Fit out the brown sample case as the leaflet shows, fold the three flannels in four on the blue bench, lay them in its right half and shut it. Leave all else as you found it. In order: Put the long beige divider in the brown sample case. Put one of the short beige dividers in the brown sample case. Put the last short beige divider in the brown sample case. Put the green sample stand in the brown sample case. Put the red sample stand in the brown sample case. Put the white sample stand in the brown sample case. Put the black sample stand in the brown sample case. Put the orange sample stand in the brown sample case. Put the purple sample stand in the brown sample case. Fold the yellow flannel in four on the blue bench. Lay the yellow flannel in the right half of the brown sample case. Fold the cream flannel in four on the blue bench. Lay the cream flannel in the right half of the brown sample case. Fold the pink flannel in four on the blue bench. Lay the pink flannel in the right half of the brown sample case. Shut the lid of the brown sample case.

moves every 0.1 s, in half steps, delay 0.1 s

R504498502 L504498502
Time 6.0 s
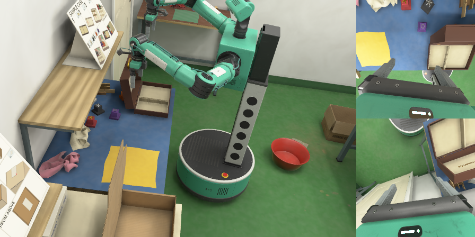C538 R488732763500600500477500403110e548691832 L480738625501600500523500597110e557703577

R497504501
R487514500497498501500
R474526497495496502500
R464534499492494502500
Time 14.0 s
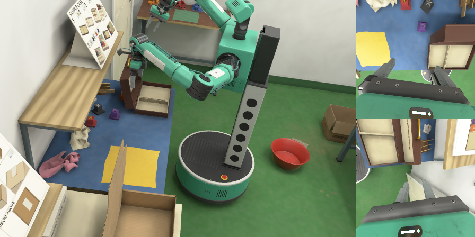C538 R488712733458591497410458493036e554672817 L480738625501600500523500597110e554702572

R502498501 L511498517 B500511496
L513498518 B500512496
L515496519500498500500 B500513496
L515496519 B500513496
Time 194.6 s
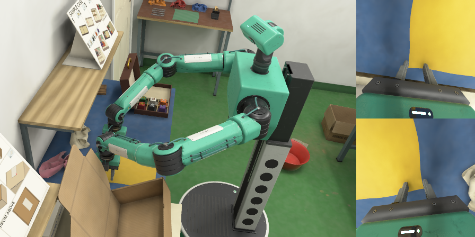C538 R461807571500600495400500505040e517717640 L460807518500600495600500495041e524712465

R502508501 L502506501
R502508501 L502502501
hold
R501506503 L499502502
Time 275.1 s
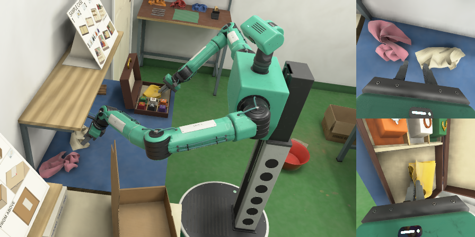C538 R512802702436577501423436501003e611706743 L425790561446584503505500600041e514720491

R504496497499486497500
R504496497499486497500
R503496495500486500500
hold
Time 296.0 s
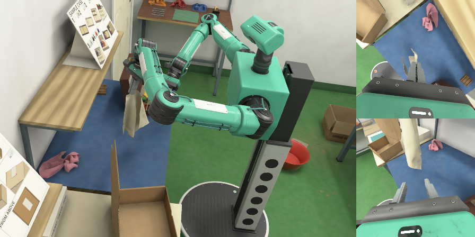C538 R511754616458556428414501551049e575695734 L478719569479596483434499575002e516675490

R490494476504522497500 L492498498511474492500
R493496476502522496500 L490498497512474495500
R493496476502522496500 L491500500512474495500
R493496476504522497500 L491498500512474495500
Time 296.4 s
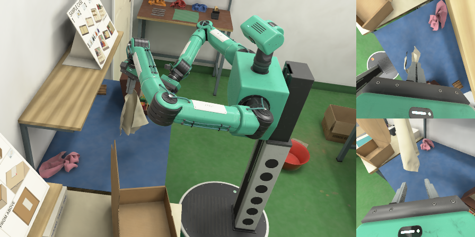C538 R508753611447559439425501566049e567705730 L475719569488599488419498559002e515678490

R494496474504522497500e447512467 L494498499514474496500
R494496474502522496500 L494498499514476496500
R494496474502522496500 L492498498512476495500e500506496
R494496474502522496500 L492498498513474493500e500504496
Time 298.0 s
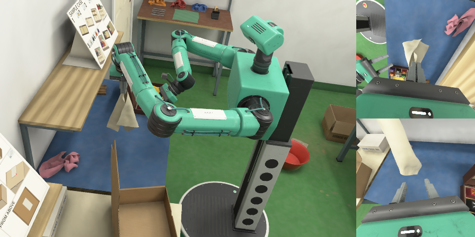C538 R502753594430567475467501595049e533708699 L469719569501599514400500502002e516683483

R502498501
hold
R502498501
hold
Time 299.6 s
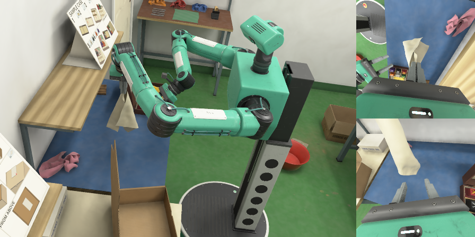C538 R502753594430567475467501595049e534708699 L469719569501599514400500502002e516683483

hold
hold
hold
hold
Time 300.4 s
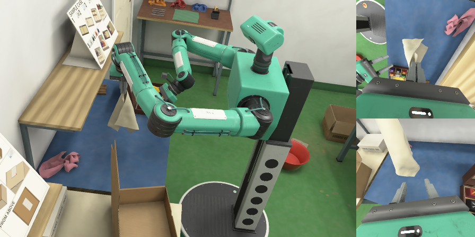C538 R502753594430567475467501595049e534708699 L469719569501599514400500502002e516683483

hold
R504498505500498500500 L504498500500506500500
R506498510500494500500 L505498498500514500500
R509498516499492502500 L508498498500522500500
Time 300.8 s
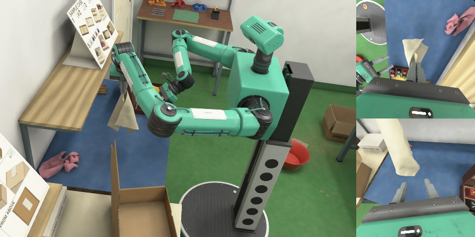C538 R502753595430567475466501594049e534708700 L470719569501599514400501505002e516683483

R512498520499490502500 L509498496499528502500
R512500520499488502500 L511498497499532502500
R511498522498486504500 L511498497500536500500
R511498522498486504500 L512498495500536500500
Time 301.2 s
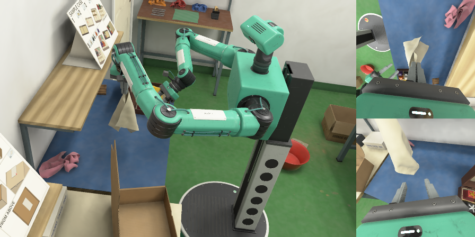C538 R504753599431566468459501591049e540707707 L471719569504599513404500527002e516684483

R511498522499486502500 L510498494500536500500
R511498522499486502500 L510498494500536500500e498502504
R512498520499486502500 L512498495500536500500e498500504
R510498519499486502500 L512498495500536500500e498502504
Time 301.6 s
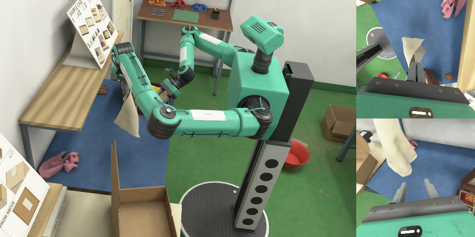C538 R506752604435564460448501586049e550707718 L473719567508599512416500554002e516685483

R510500519499486502500 L512498495500536500500e497506505
R508500518499486502500 L510498494500536500500e497506505
R509498516498486504500 L510498494500538500500e497506505
R509498516498488504500 L512498495500538500500e499500506
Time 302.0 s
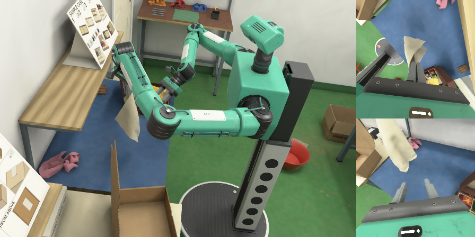C538 R508752608438562452440501580049e559705725 L475719566511599509434500575002e515686483

R509500516499488502500 L513498493500536500500e499500506
R509498514499486502500 L511498492499536502500e497504505
R508498511499486502500 L511498492499536502500e498502504
R507500508499486502500 L510500494500536500500e500490504
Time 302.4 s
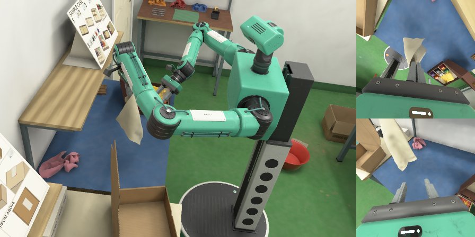C538 R509752611442561447433501574049e564704728 L477719566512599506454500589002e515686484

R506500510499486502500 L511498492500536500500e502484501
R505498507499486502500 L511496492500536500500e501486503
R506500506499486502500 L513498493500536500500e501492503
R505498503499486502500 L511500492500536500500e501490503
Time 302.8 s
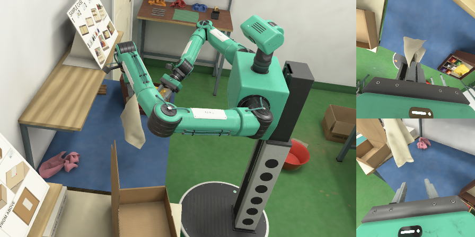C538 R510753613447560440426500567049e570702731 L479719564513599503480500598002e516683483

R505498503498486504500 L511498492500536500500e504480502
R506500501498486504500 L511498492500536500500e504482502
R504500500497488501500 L513498493500536500500
R503498499497488501500 L510498494500536500500e501492503
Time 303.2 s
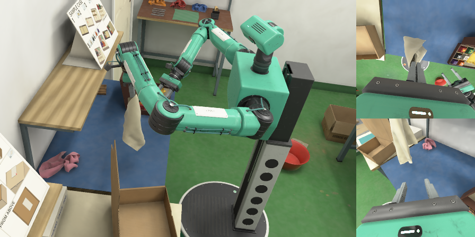C538 R511753614453558433418500558049e573699733 L481719563514599499510500599002e517680483

R500498500497486501500 L510500494500536500500e504482502
R502500501497486501500 L511498492499536502500e504482502
R503500499497486501500 L511498492499536502500
R503500499497486501500 L512498495500536500500
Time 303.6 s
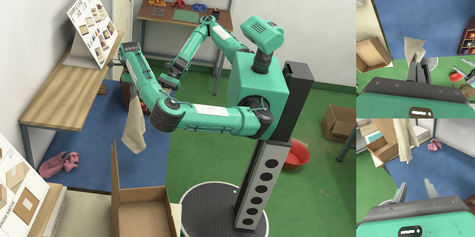C538 R511753614460556428413501549049e573694733 L483719562512599495537500593002e518677482

R498500499499488502500e487464491 L510498494500536500500e501492503
R497502501499488502500e489476492 L510498494500536500500e506476501
R497500501496486503500 L512498495500536500500e505480503
R495500502496488503500 L512498495500536500500
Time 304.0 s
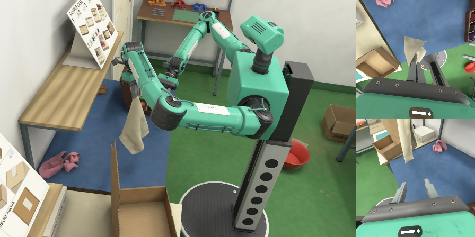C538 R510754615466555424409501542049e572689732 L484719561511599492558500582002e519675482

R496500500497488501500e503542506 L512498495500536500500
R497502501497486501500 L509498496500536500500
R498500499497486501500 L509498496500536500500
R497500501497486501500 L511498497500536500500e502490501
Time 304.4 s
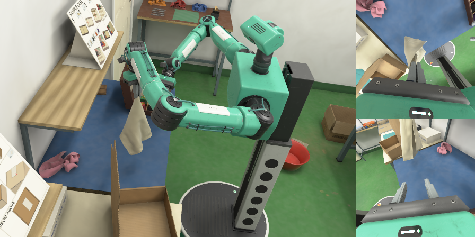C538 R509754616473552419405501532049e573696733 L486719561509599490577500563002e519674482

R496500500496486503500 L512498495500536500500e507474499
R495502502496486503500 L512498495500536500500e507478499
R495502502497486501500 L512500495500536500500e501500498
R493502501497486501500 L509500496500536500500e498506499
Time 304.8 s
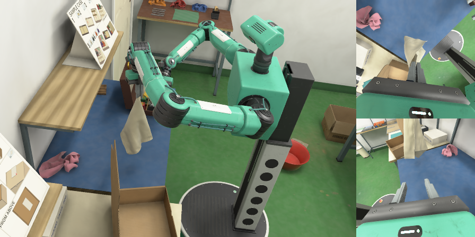C538 R507754616481550415403501522049e573703733 L488719560506599487592500540002e520671481

R491500500496488503500 L509498496500536500500
R494500499496488503500 L509496496499534502500
R496500500497488501500 L511498497499530502500
R496500500499490502500 L508498498500524500500
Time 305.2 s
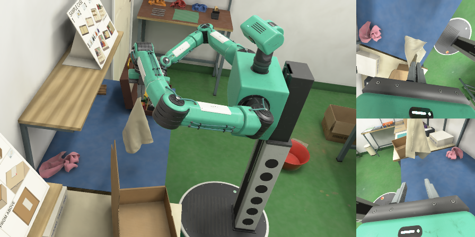C538 R505755617489548413401500513049e572707732 L490719560502599486599501515002e520672480

R496500498499494502500 L505498498500518500500
L504500497500510500500
L504500497500504500500
hold
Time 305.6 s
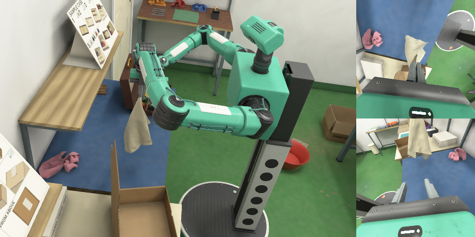C538 R505755617492547412400500509049e571709732 L490719560500599486600500504002e520672480

hold
hold
hold
hold
hold
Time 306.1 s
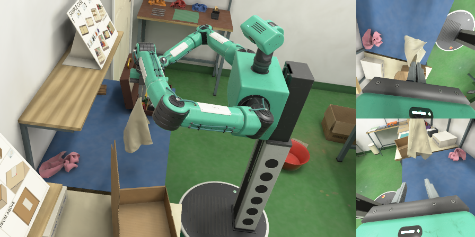C538 R505755617492547412400500509049e571709732 L490719560500599486600500504002e520672480

hold
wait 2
R499504490497496501490
R493510478494490499500
R489518469489486499500 L501498498
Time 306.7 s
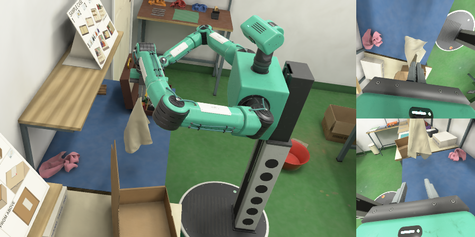C538 R504756616493546412400499508039e570710731 L491719560500599486600500504002e520672480

R485522460485482499500
R484524453483480498500
R483524448482478499500e444552452
R485524444482478499500
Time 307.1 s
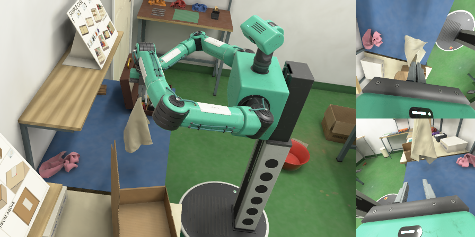C538 R501760608505537407400501495039e561719725 L490719560500599486600500504002e520672480

R484522441482478499500
R485520440483480498500
R486518438484480496500
R488518434486478497500
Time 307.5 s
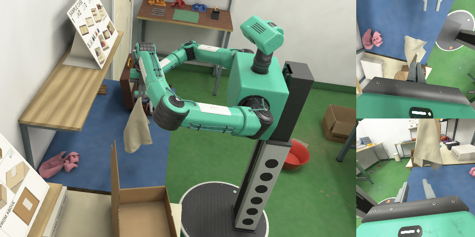C538 R497766595523523405403501477039e547733708 L490719560500599486600500504002e520672480

R487518432486478497500e446538414
R487516432487478495500
R488514437488480496500
R492510448490486497500
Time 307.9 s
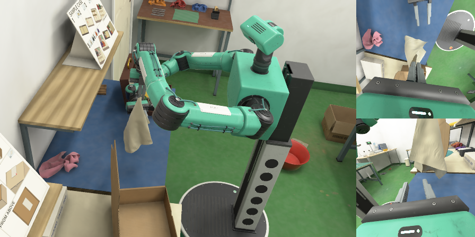C538 R494769582538513408407500462039e539739694 L490719560500599486600500504002e520672480

R495504463492490498500
R499502481
R501500494500498500500
hold
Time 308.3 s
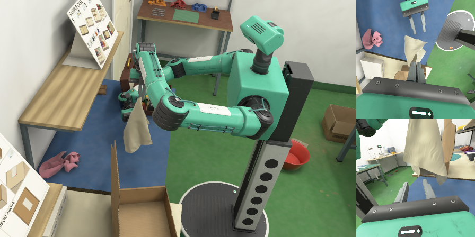C538 R492771574545507411411500455039e534743683 L490719560500599486600500504002e520672480

hold
hold
hold
R502498501
hold
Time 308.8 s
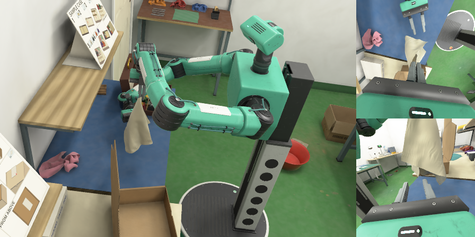C538 R492771574546507411411500454039e534743683 L490719560500599486600500504002e520672480

hold
R502498501
hold
R503498495
R504498488
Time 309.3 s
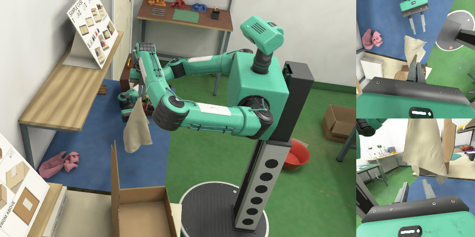C538 R492771574546507411411500454039e534743683 L490719560500599486600500504002e520672480

R506498480500498500500
R507500474500496500500
R509500471500496500500
R510500469500496500500
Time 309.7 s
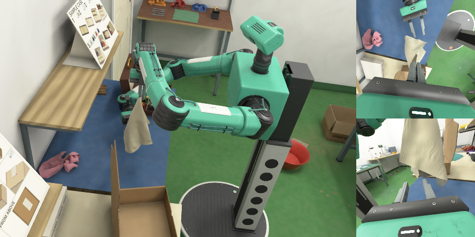C538 R493772569547507412412500453039e533744680 L490719560500599486600500504002e520672480

R510500469500496500500
R513498468500496500500e487498473
R514498469500496500500
R516498470
